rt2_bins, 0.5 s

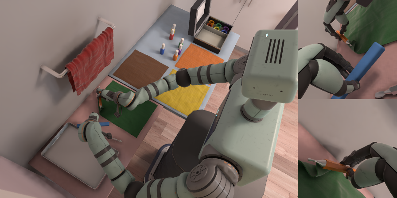R 607 14 27, 42 -1 -91, 91 -3 42, 6, tips 9 51 95, 22 61 108, 4 77 105. L 550 160 50, 14 3 -99, -54 84 -5, 13, tips 12 -25 105, 17 -50 105, 3 -50 105. Base. Camera 219 419 969, 16 -49 -86, -87 -48 11

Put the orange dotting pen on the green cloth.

0 105 103 125 128 123 110 255 128 128 128 128 128 128 128 128 128 138 146 136 128 128 177 254 128 128 128 128 128 128 128 128 128 128 128 128
